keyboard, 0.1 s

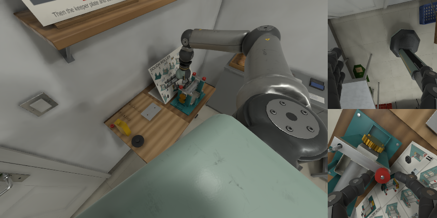R 119 590 585, 0 100 0, -100 0 -1, 40, tips 0 -29 144, 23 102 129, 0 28 146, -23 104 128. L -521 190 -151, 2 100 1, 81 -2 59, 126, tips 0 76 145, 23 -74 147, 0 -74 147, -23 -74 147. Base. Head -36 56. Camera 767, 0 83 55, 100 0 0

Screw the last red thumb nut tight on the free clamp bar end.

R> a3 r13 s2 q1 thumb 0 1 1 index 0 0 2
